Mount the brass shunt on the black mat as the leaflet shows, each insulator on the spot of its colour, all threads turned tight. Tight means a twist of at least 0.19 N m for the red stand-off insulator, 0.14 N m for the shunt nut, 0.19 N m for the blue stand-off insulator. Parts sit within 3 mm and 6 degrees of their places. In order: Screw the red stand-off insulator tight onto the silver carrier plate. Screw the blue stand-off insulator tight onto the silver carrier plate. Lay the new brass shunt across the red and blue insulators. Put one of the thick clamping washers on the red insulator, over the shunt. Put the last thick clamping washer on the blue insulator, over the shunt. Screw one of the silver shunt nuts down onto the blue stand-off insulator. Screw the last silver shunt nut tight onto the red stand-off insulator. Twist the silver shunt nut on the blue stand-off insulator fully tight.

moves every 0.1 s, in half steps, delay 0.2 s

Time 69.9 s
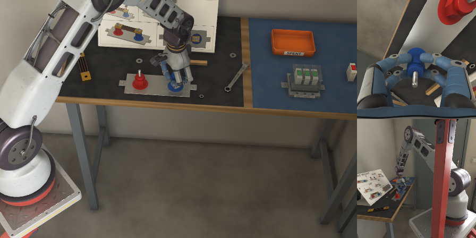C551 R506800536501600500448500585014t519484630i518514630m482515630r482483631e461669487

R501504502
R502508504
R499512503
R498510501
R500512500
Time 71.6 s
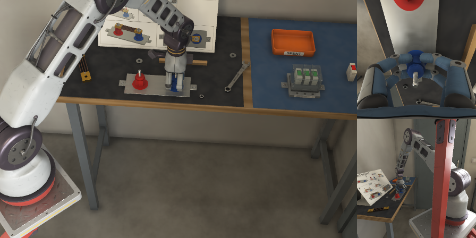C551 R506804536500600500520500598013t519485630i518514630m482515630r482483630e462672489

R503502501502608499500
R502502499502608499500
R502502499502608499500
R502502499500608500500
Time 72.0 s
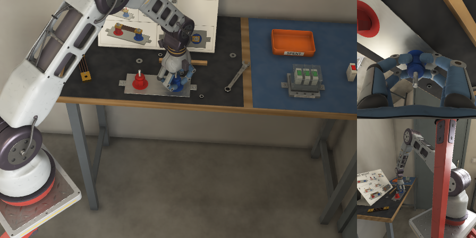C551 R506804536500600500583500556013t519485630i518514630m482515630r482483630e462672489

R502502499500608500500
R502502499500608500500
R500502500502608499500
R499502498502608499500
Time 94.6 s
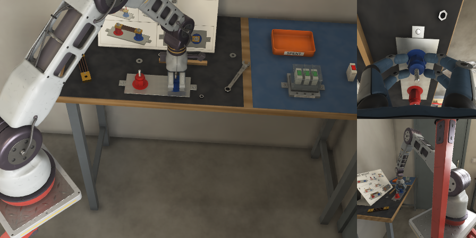C551 R506802536500600500504500400030t518477630i518523630m482523630r482477630e462671488

R448436512501444502500
R419462520500440500500
R396486525500440500500
R390496526498440501500
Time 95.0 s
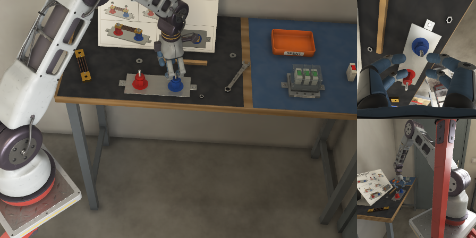C551 R499789538500600500538500408037t518473630i518526630m482527630r482474630e455663484

R390498526498440501500
R391500528500440500500
R393502527501440502500
R390506526501440502500
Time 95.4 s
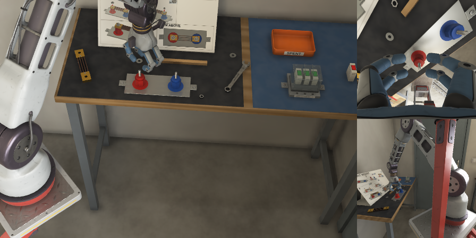C551 R477788543500600500574499433037t518473630i518526630m482527630r482474631e443658486

R390510526500440500500
R391512528500440500500
R393516527499440503500
R394520526499440503500
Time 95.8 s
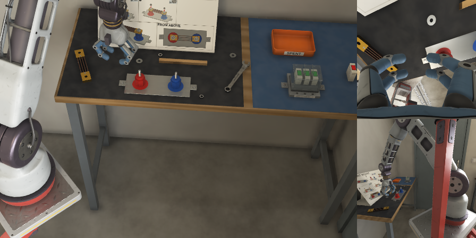C551 R454789549501600500595499470037t518473630i518526630m482527630r482474631e432656490

R402528522501444502500
R414534520500450500500
R436538514500458500500
R461538511501468502500
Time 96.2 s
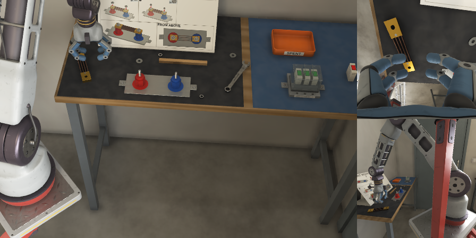C551 R435793554500600500600500507037t518473630i518526630m482527630r482474631e421657495

R480530505501480502500
hold
hold
R502500499
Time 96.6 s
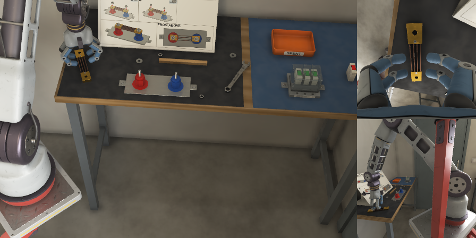C551 R425801556500600500595500531037t518473630i518526630m482527630r482474631e417662501

hold
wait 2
R499516498
R498532496
R499538498
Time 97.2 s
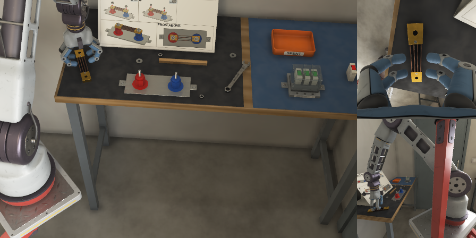C551 R425801556500600500595500531037t518473630i518526630m482527630r482474631e417662501

R500530500
R500522500
R500514500
R500506500
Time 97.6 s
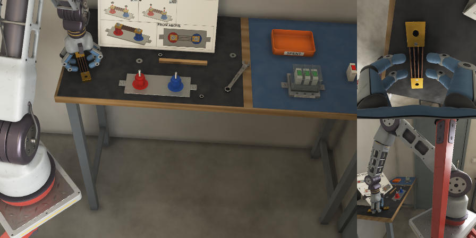C551 R425807556500600500595500531037t518473630i518526630m482527630r482474631e418666505

hold
Rt500503501i500499501m500499501r500501501
Rt500507501i500495501m500495501r500505501
Rt500506500i500492500m500492500r500508500
Ri500495500m500490500r500507500
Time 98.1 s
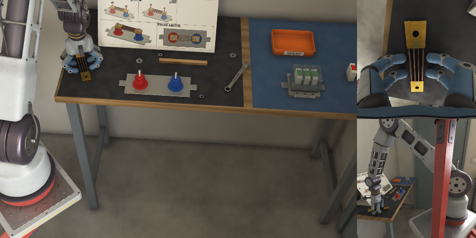C551 R425809556500600500595500531035t518475631i518526630m482526630r482474630e418667506

Ri500495500m500495500r500505500
Rt500501500i500495500m500501500r500500501
Rt500497500i500499500m500499500r500501500
Rt500500499i500496498m500494498r500506498
Rt500504497i500491495m500489495r500510495
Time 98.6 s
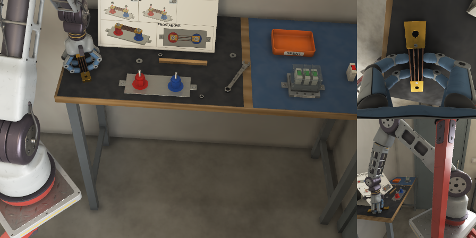C551 R425809556500600500595500531024t518480631i518519631m482519631r482480631e418666506

Rt500507497i500488494m500487494r500513494
hold
hold
R500494500
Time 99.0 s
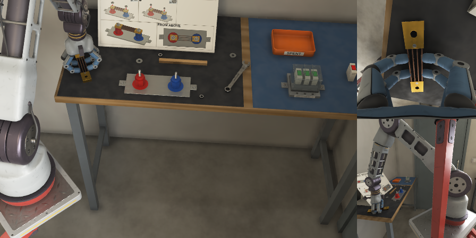C551 R425809556500600500595500531021t518480629i518517629m482518630r482481630e418667506

R504482498500498500500i500491496
R520452495500482500500
R539426489500464500500
R563422482500454500500
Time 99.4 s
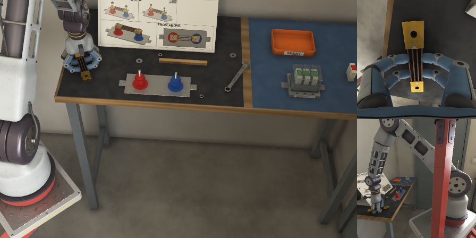C551 R426807556500600500595500533021t518480630i518517629m482518630r482481630e418666505

R579438479500452500500
R590454475500452500500
R594462473500454500500
R598470473500454500500
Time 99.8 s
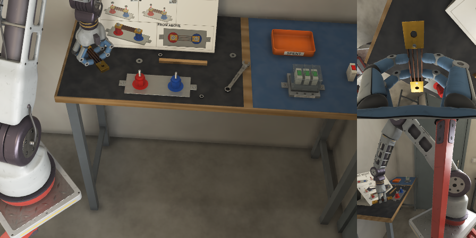C551 R439793552500600500579500561021t518480630i518517630m482518630r482481630e423657495

R600476472499452498500
R600482472499452498500
R600486472499452498500
R600492472498454501500
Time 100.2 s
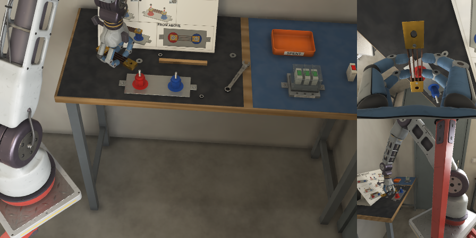C551 R460787546500600500554500584021t518480630i518517630m482518630r482481630e432655488

R598496473500454500500
R590504475499458498500
R578508477499462498500
R557514485499470498500
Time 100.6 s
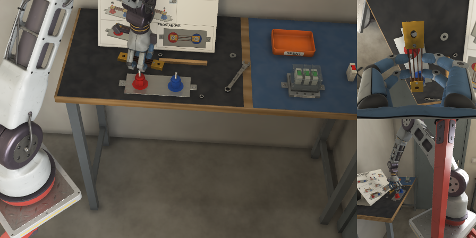C551 R480786540499600500524500597021t518480630i518517630m482518630r482481630e442656484

R537518488500478500500
R518514496500488500500
hold
hold
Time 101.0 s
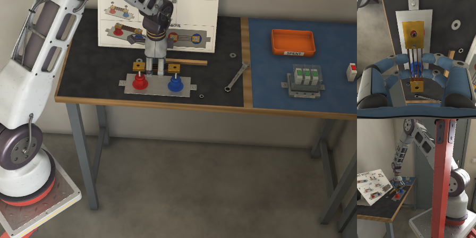C551 R491790537500600500505500600021t518480630i518517630m482518630r482481630e449659484

hold
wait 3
R500500500500504500500
R500504500500506500500
R502506499
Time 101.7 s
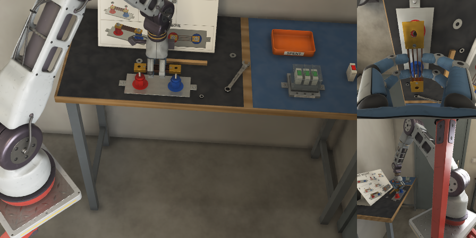C551 R491790537500600500505500600021t518480630i518517630m482518630r482481630e450660484

R500506500
R500508500
R500510500
R500508500
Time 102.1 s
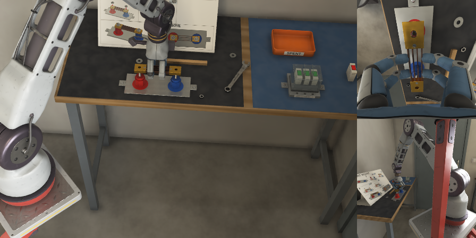C551 R491791537500600500507500600021t518480630i518517630m482518630r482481630e450660485

hold
hold
hold
R500508500
R500516500
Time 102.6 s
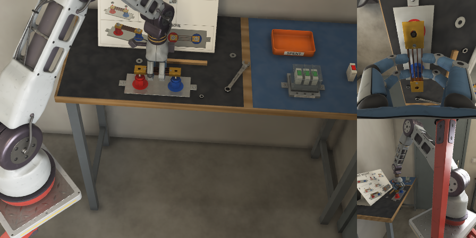C551 R491793537500600500507500600021t518480630i518517630m482518630r482481630e451661485

R500520500
R500518500
R500514500
R500508500t500504498i500493497m500491496r500510496
